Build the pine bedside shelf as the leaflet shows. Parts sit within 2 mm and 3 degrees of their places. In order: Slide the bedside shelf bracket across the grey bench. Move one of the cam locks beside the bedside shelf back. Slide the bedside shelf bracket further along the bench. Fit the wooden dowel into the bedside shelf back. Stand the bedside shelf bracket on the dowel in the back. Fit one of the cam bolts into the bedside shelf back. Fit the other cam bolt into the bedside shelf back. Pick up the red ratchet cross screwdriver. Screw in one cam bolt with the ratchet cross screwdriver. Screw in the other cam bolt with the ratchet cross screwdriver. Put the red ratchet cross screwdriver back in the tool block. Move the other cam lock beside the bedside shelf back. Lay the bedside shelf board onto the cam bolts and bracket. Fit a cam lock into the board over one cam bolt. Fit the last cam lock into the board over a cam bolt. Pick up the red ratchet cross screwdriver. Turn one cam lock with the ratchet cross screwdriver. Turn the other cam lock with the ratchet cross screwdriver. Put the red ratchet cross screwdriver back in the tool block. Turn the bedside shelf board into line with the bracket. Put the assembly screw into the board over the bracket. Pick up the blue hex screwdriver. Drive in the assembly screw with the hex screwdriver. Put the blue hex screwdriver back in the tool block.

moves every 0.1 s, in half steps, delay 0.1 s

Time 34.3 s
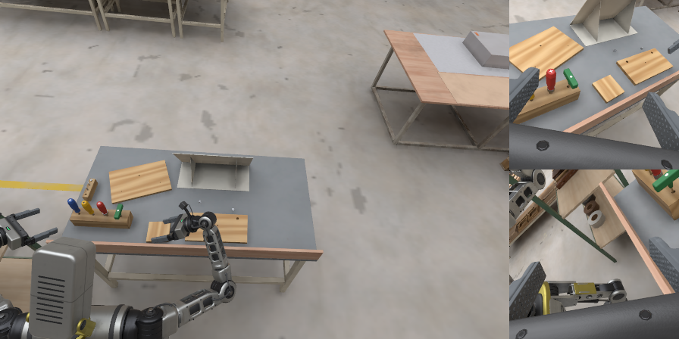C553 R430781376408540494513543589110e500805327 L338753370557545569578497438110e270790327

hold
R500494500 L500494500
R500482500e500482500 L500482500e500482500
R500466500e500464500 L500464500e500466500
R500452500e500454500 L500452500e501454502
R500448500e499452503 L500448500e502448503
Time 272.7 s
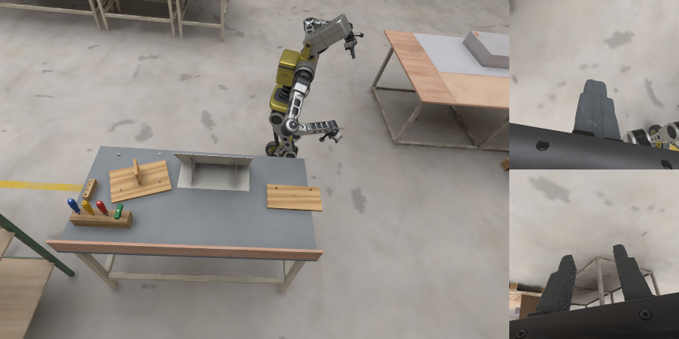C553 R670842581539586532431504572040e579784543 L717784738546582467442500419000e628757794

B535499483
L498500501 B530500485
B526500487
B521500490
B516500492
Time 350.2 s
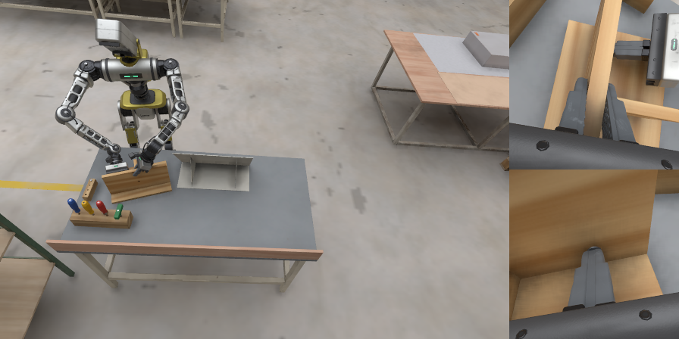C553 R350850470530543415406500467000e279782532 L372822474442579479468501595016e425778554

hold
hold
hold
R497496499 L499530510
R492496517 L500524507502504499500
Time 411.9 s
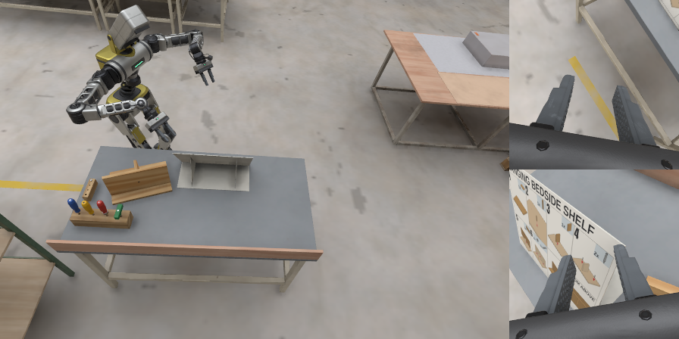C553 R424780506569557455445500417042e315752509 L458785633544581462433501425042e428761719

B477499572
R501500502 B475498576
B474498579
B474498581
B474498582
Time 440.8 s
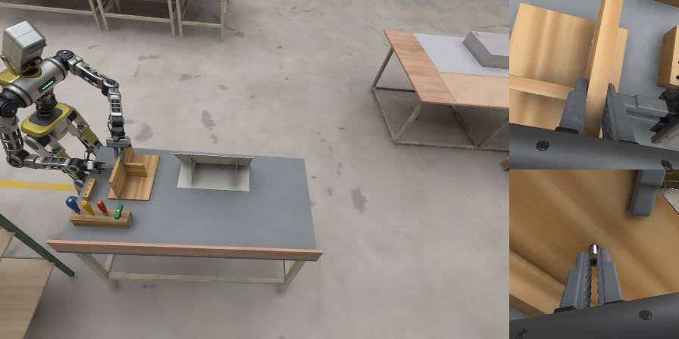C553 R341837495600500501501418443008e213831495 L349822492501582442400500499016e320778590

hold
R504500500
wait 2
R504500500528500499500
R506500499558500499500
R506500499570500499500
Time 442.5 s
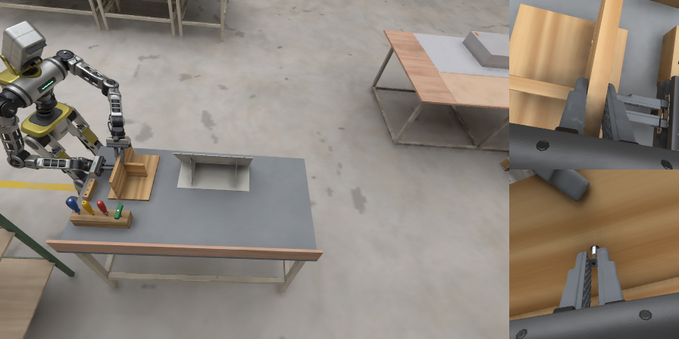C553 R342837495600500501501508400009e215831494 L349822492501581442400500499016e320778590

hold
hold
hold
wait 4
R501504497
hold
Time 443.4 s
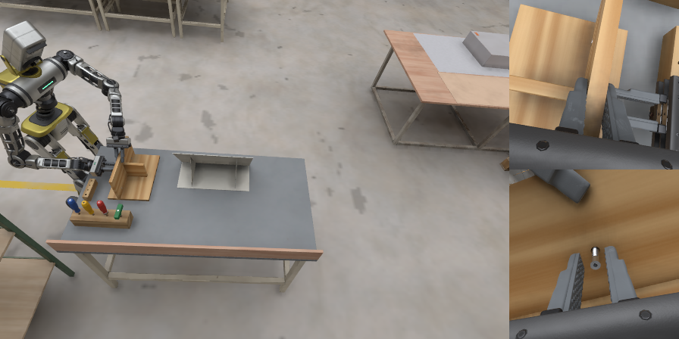C553 R342837495600500501501508400024e216831494 L349822492501581442400500499016e320778590

hold
hold
R480502498 L498516501
R460502499 L500510500500500500500
R450498498500496504500 L500508500
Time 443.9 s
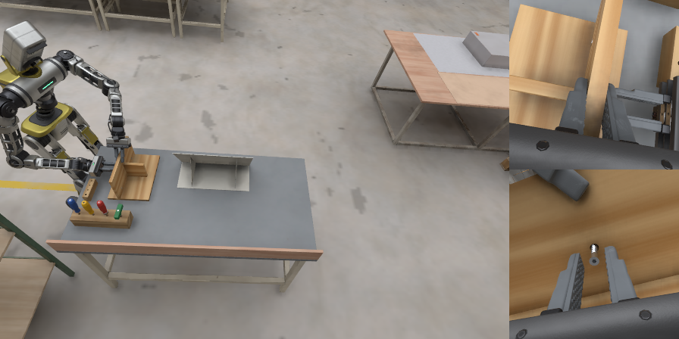C553 R339837495600500501501508400024e214831493 L349822492501581442400500499016e320778590

R452492499498492508503
R464486499497484514500
R477480498494474520500
R481472495490464530500
R477464493487458536506e510402357
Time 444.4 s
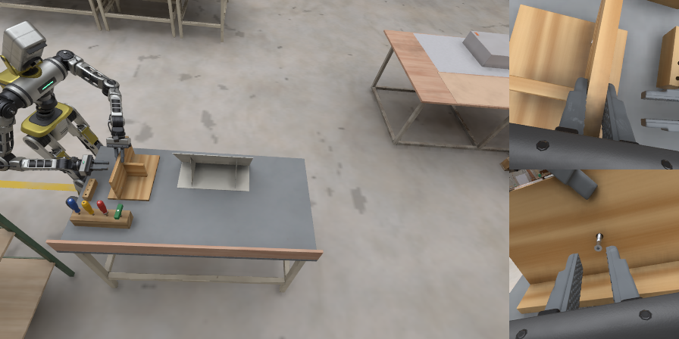C553 R329833494598513516516505401027e204825484 L349822492501581441400500499016e321778591

R473460486481460542500e521388367
R472458477476468548504e530394397
R474456469469478552500e541410425
R476454458463488554504
R478454445462498552500
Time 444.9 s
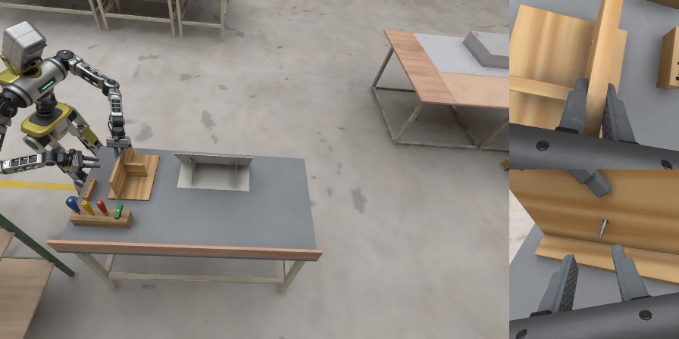C553 R322822488575558533543497410041e210799454 L349822492501581441400500499016e321778591

R482454436461508548504
R487458433467512542500
R491464437476514534500
R494474449483512525500
R497480457487510517505
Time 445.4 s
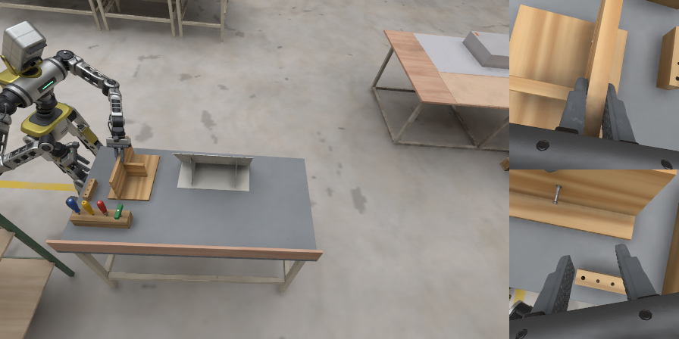C553 R318810472548587507538486409045e226788448 L349822492501581441400500499016e321778591

R498482452490512518500
R497480438489514521500
R498478417493518526500
R497480396495524529500
R495490386500528531500e541462498
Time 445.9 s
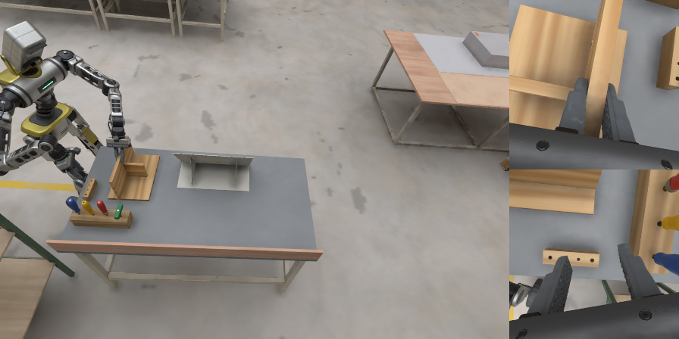C553 R318804454529595494528485405050e236784448 L349822492501581441400500499016e321778591

R490498381506530529503e537458498
R485506389511530526500e538458500
R486512405513528520500e535466504
R488514427509522515500
R492512449507516512500
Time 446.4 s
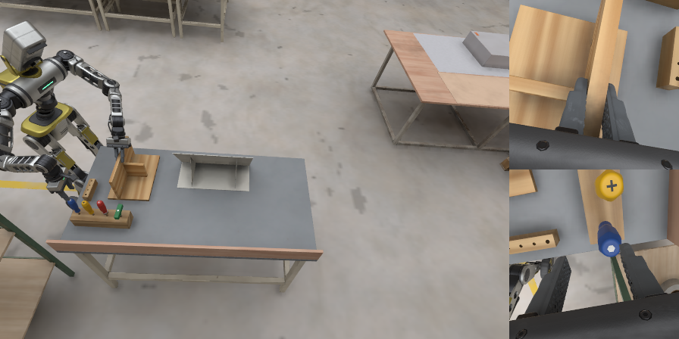C553 R315805426504600498505498400053e247773448 L349822492501581441400500499016e321778591

R495508473
R499504491
hold
R502502499500502500500
hold
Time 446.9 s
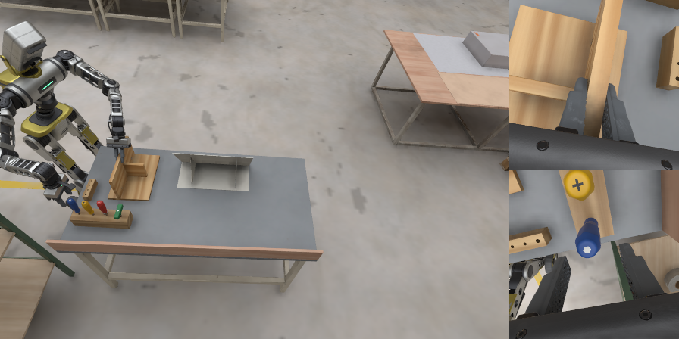C553 R314806421500600500500500400053e251771449 L349822492501581441400500499016e321778591

hold
hold
hold
R501500502
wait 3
R502516503497500502500
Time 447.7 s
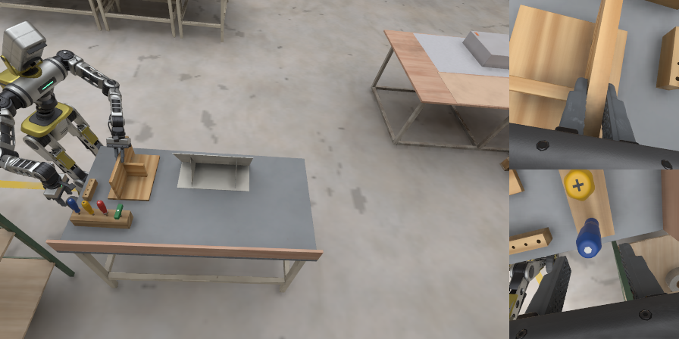C553 R314806422500600500499500400053e251771449 L349822492501581441400500499016e321778591

R504532507495500503500
R504544507495500503500
R505548504495500503500
R503550501
R502550499
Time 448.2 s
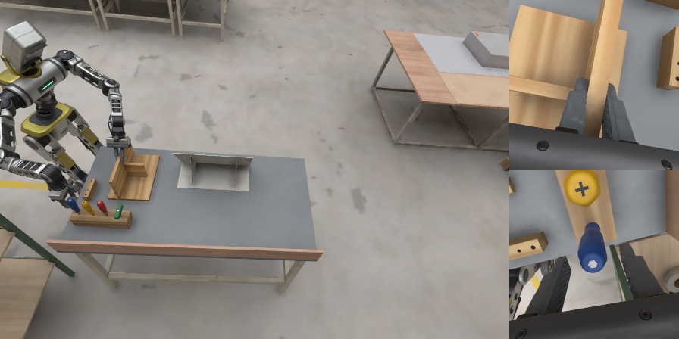C553 R315814423498600496499496400053e250775450 L349822492501581441400500499016e321778591

R499546498
R499536498
R499520498
hold
hold
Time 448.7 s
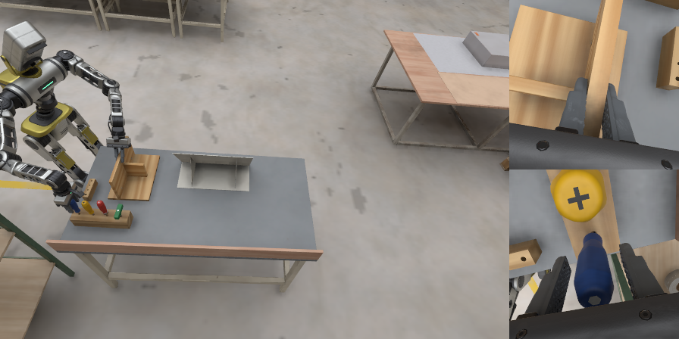C553 R315825423497600496499496400053e249779450 L349822492501581441400500499016e321778591

R502500499500500500460
R502500499500500500460
R500500500500500500465
hold
hold
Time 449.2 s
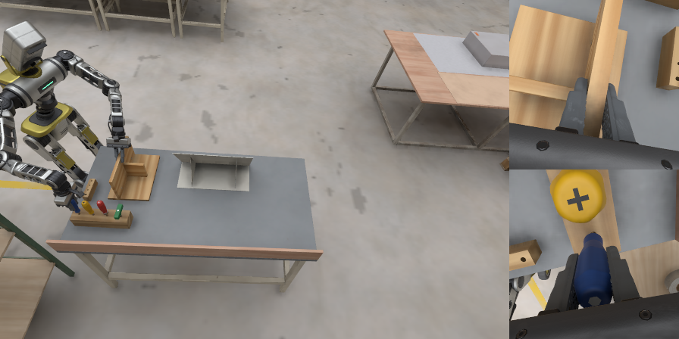C553 R315825423497600496499496400027e249779450 L349822492501581441400500499016e321778591

hold
R502480499
R502460499
R500442500
R500436500
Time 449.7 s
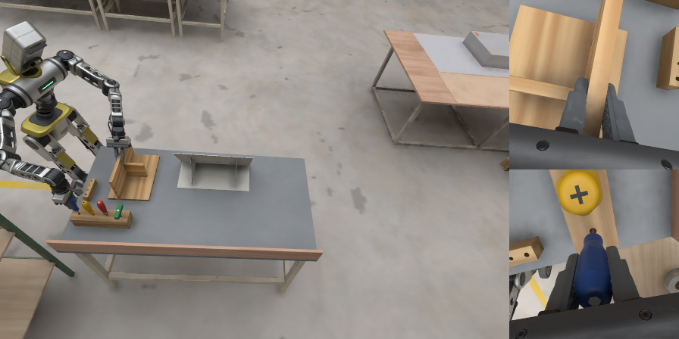C553 R315819422497600496499496400027e249777450 L349822492501581441400500499016e321778591

R500440500
R501452502
R502462503502500499500
R502468511503500498500
R498476532510498496500e490494495
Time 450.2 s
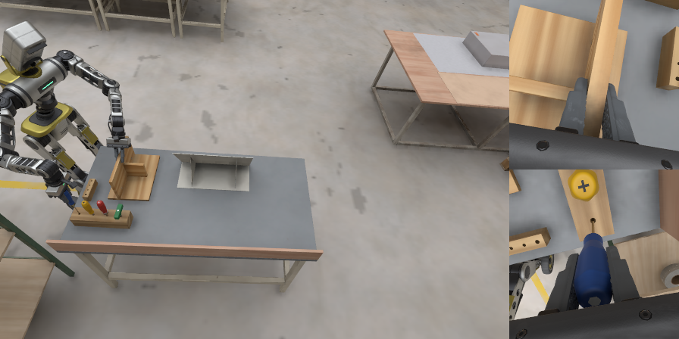C553 R315805423498600497499496400027e251771449 L349822492501581441400500499016e321778591

R498486558518498496500e476494491
R494492586530500491500e467504488
R492494609541498486500
R482500615553496483500
R474504610562494483500
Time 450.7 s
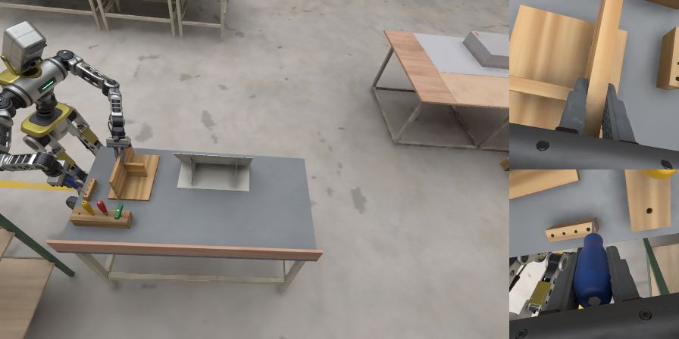C553 R313802444506597522502522402027e244772447 L349822492501581441400500499016e321778591

R470508596565494483500
R468510586566494480500
R465512573566498480500
R466514563566502480500
R468514555566506480500
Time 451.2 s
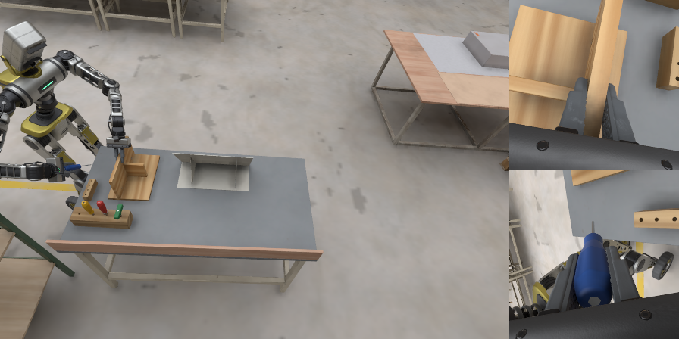C553 R304804468518566572513571431027e227780445 L349822492501581441400500499016e321778591

R470516550564510482500
R471518544562516483500
R473518540560520484500
R476520534559526485500
R477522531558530487500
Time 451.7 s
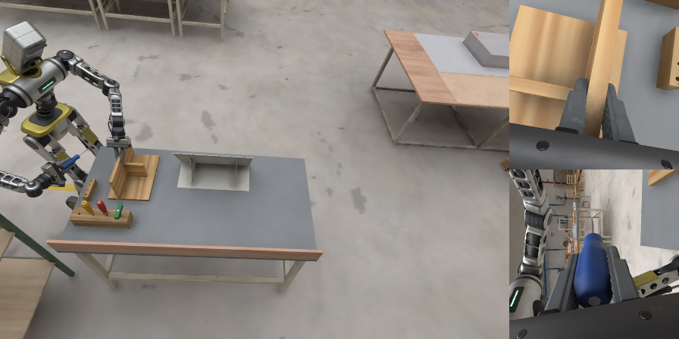C553 R296809480537512592522595479027e209785448 L349822492501581441400500499016e321778591

R481526526553536491500e442546539
R483530522551542494500
R487534520547546499500
R492538517543550504500
R500542514535554511500
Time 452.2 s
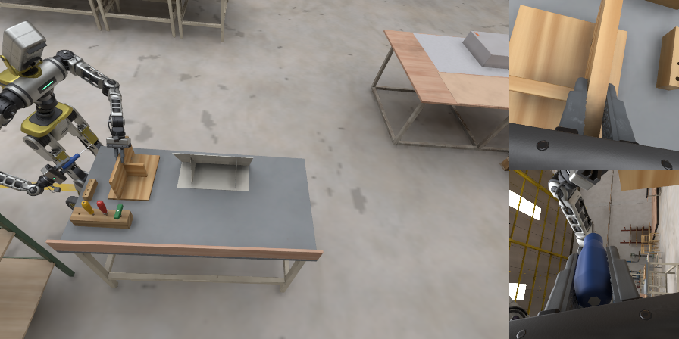C553 R291817486568470567526595515027e193798459 L349822492501581441400500499016e321778591

R507548515527556516500
R518552517519554523500
R528554518512552530500
R538554519503546536500
R543550520497536537500
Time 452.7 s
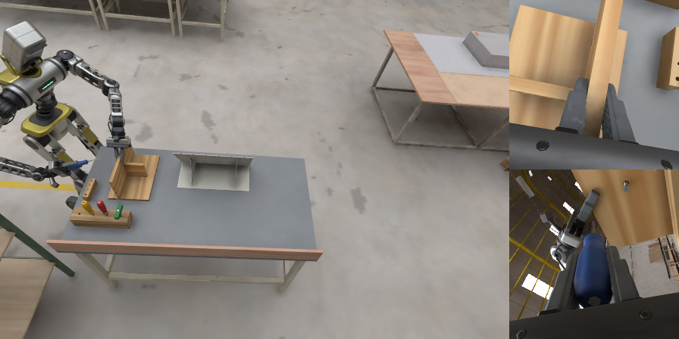C553 R295830491596479518517596522027e178810483 L349822492501581441400500499016e321778591

R538538516496524531500
R528526511495516522500
R515514505498508513500
R504506502
R500502500500500500500
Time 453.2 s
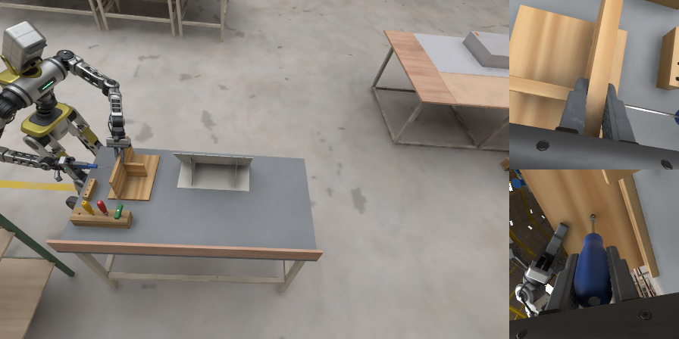C553 R303837494600500501499598518027e178818498 L349822492501581441400500499016e321778591

hold
hold
R504498500 L498514501
R507496500 L498520501
R512498500500498500500 L496526500
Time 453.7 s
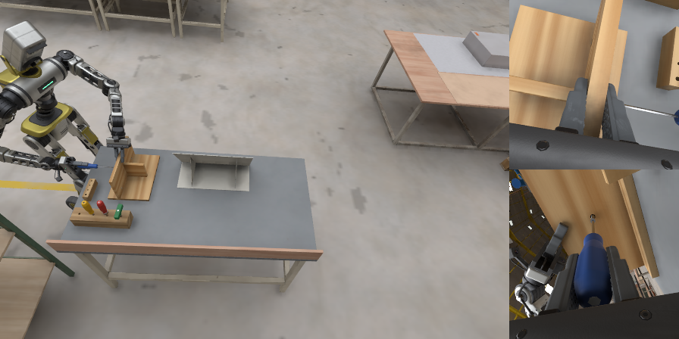C553 R303837494600500501500598517027e179818498 L349822492501581441400500499016e321778591

R514500500 L496530500
L496532500
R504500500
hold
hold
R498502497
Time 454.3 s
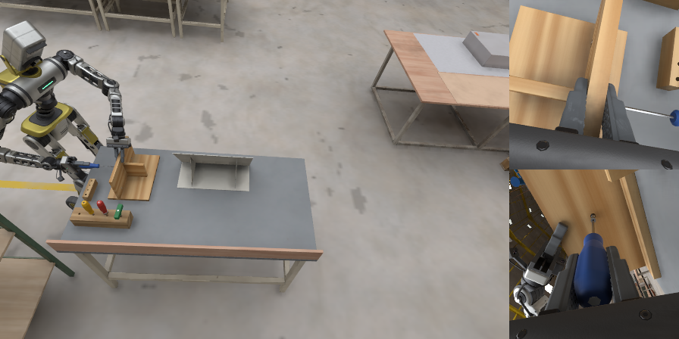C553 R305837495600500502499598517027e180819497 L349822492501581441400500499016e320778591

hold
R502502496
R508502497
hold
hold
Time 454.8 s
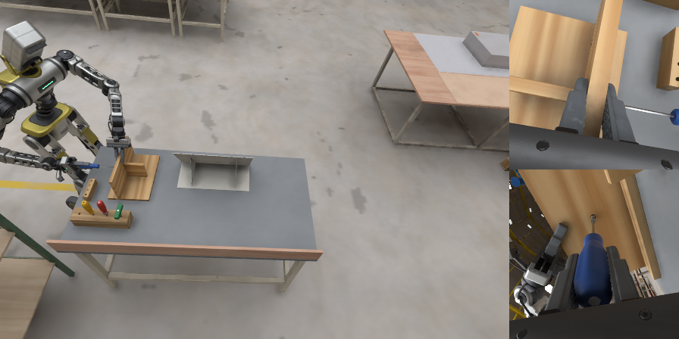C553 R305837494600500502500598517027e181819496 L349822492501581441400500499016e320778591

hold
R506502499
R511502498
R509502499
hold
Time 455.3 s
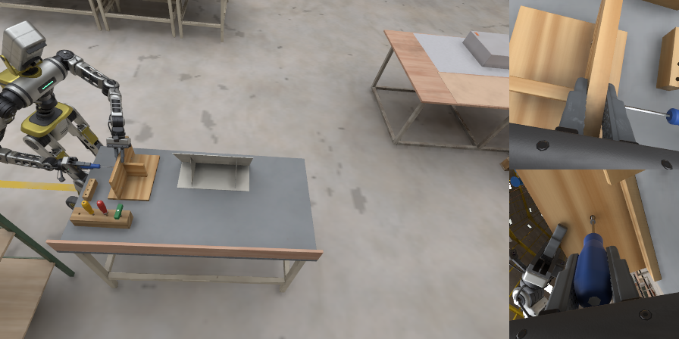C553 R307837494600500502500598517027e182820496 L349822492501580441400500499016e320778591

hold
R506500499
R508500497
R508500497
hold
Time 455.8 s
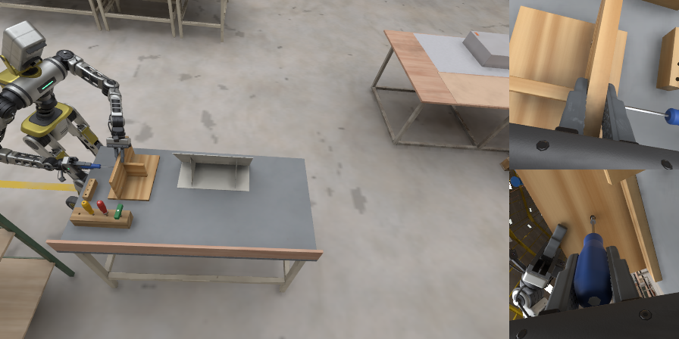C553 R307837494600500502500599517027e182820496 L349822492501580441400500499016e320778591

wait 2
R503502498506500501500
R503502498533500501500
R504502500561500500500
R506500499575500500500
R506500499578500501500
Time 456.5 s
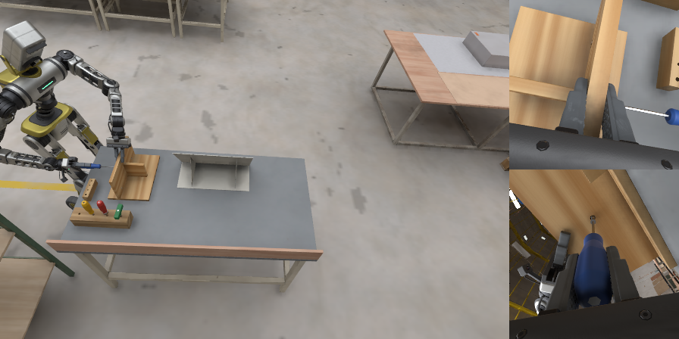C553 R307837494600499502499589545027e182820495 L349822492501580440400500499016e320778591

R506500499578500501500
R506502499577502499500
R503502498577502499500
R502502499573500500500
R506502499547500499500
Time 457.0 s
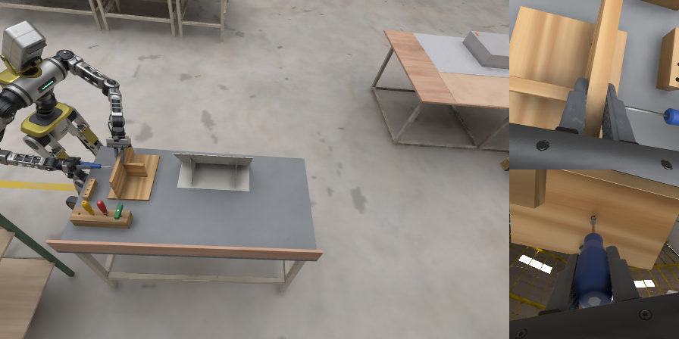C553 R308837494600499501499537593027e183819492 L349822492501580440400500499016e321778591

R511502498
R511502498503500501500
hold
hold
R511500498548500501500
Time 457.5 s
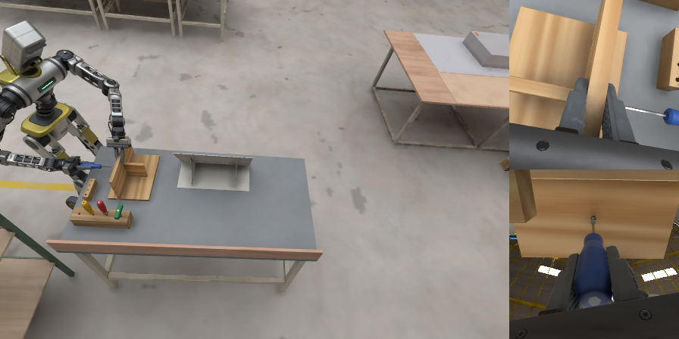C553 R308837494600498501499524597027e183819491 L349822492501580440400500499016e320778591

R511500498596500499500e510496475
R511500498615500499500e512492469
R510500496617500498500e512492469
R510500496617500498500e514492470
R511500498618500500500e514492470
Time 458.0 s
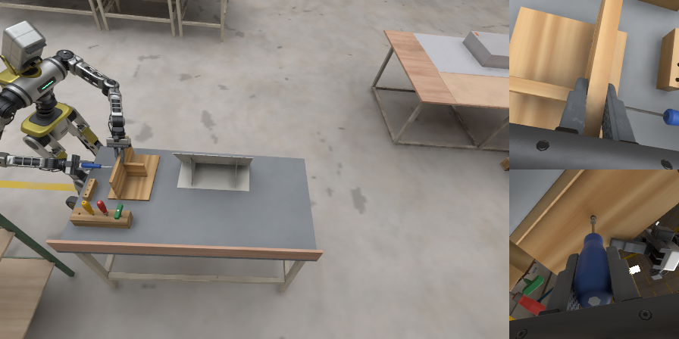C553 R308837494600498500499440580027e185817485 L349822492501580440400500499016e321779591

R511500498618500500500
R510502496618500500500
R510502496617500498500
R510500496618500500500
R511502498618500500500
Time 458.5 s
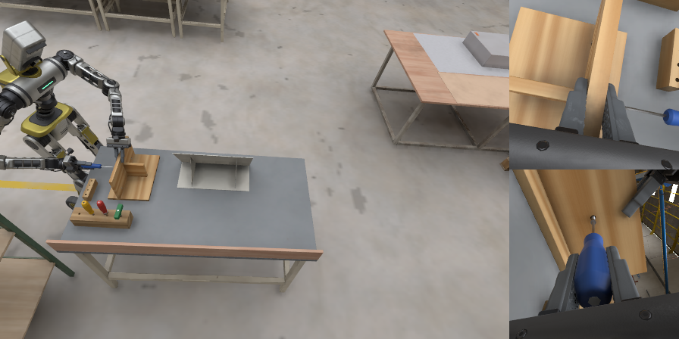C553 R308837494600499498499401485027e188813476 L349822492501580440400500499016e321779591

R508502497609502501500
R498502497564502500500
R489502497509500499500
R487502498449500501500
R492502498404500501500
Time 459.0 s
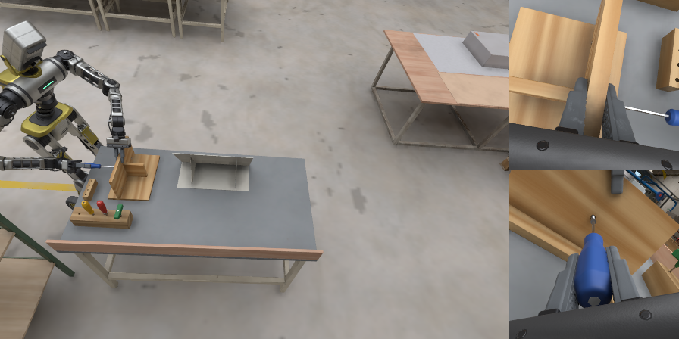C553 R307837494600500498499422437027e189811472 L349822492501580440400500499016e321779591

R500500500385500501500
R502502499382500503500
R502500499382500503500
R500500500382500500500
R502502499382500500500
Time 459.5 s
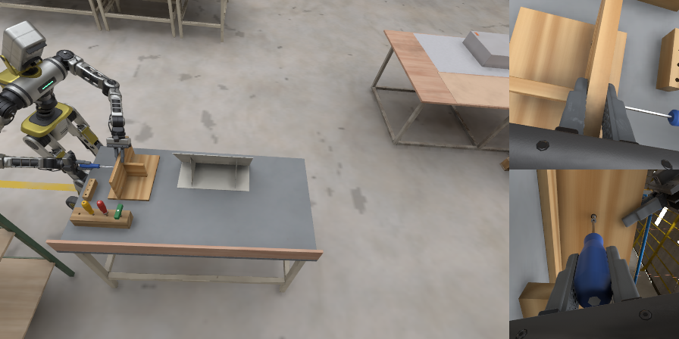C553 R306837494600499498499408538027e185813479 L349822492501580440400500499016e321779591

R502502499383500502500
R502502499382500503500
R502500499382500503500
R501502497383500502500
R499502498383500502500
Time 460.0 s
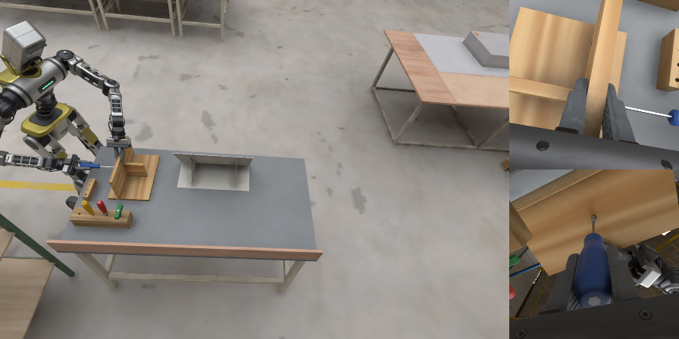C553 R306837494600498500499493600027e182817488 L349822492501580440400500499016e321779591

R500502500383500502500
R502500499383500502500
R502502499383500502500
R502502499383500502500
R502502499383498502500
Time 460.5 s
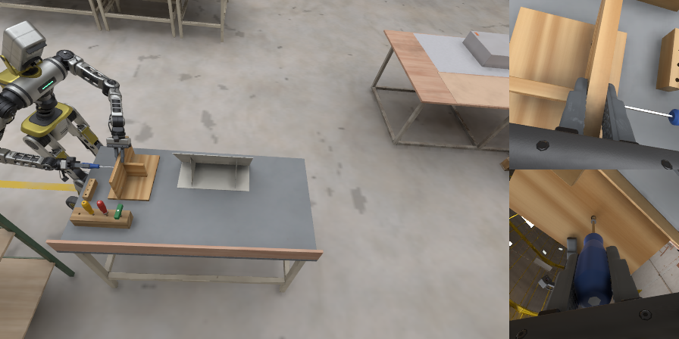C553 R306837494600500501499586552027e181819495 L349822492501580440400500499016e321779591

R501502497383498502500
R502502499382500500500
R502502499390500500500e501506516
R506502499433500502500
R511502498475500501500
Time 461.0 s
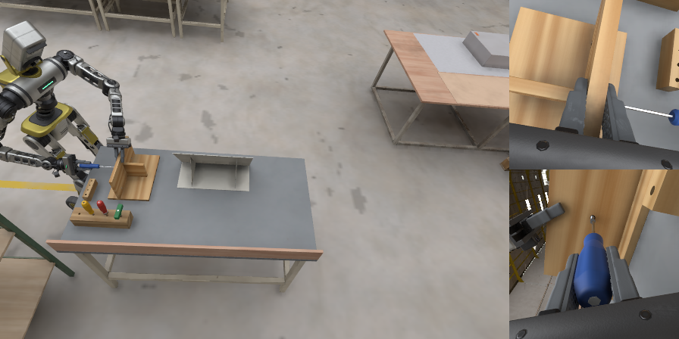C553 R306837494600501501499588452027e181821500 L349822492501580440400500499016e321779591

hold
hold
R502502499
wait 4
R502502496
hold
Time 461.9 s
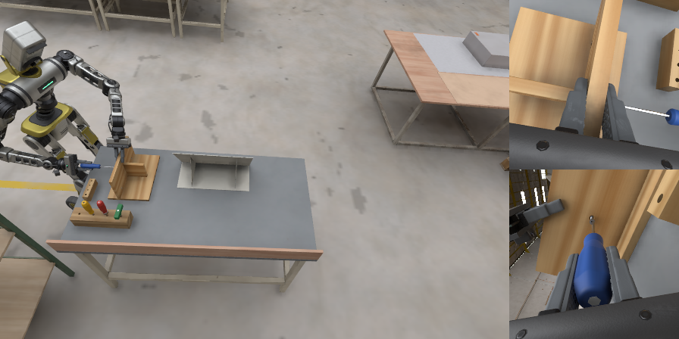C553 R307837494600502501499586448027e182821500 L349822492501580440400500499016e321779591

hold
hold
R497500502
R495498503
hold
R506500499
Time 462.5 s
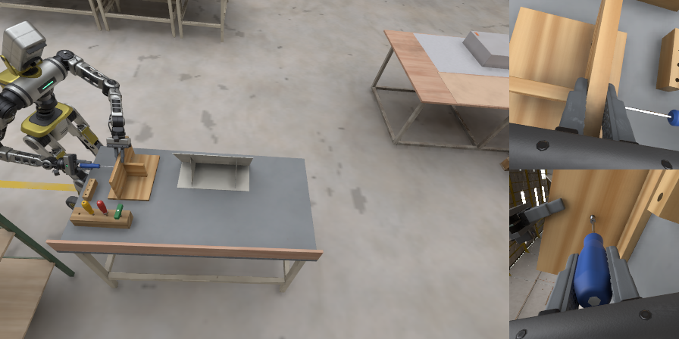C553 R306837494600502501499586448027e181821500 L349822492501580440400500499016e321779591

hold
hold
hold
R509504499
R516504499504500500500
R513504499531500500500
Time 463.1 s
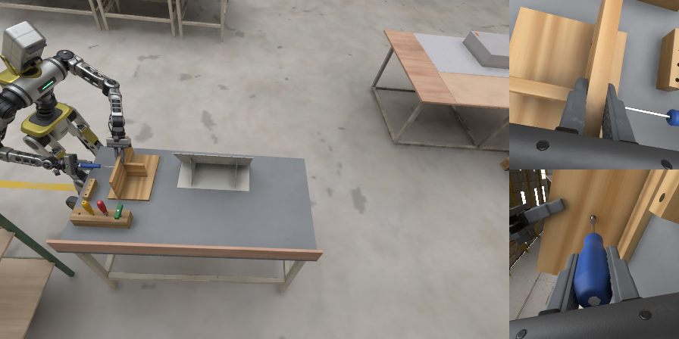C553 R307837495600502501499586448027e182822500 L349822492501580440400500499016e321779591

R509504499559500501500
R509502499573498500500
R509502499571498501500
R509502499546500502500
R509502499518500503500
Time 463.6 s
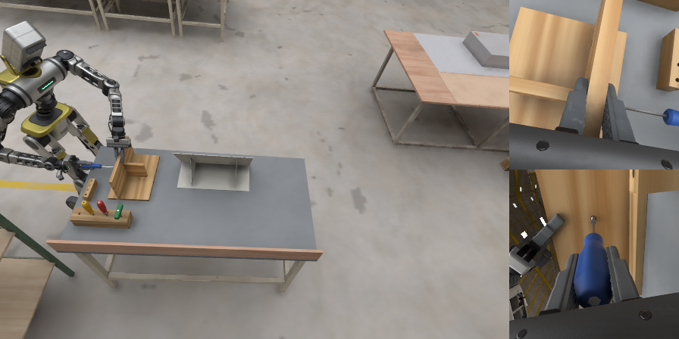C553 R308837494600500502500600494027e183821497 L349822492501580440400500499016e321779591

hold
hold
R509502499550500502500
R509502499599500500500
R509502499618498500500
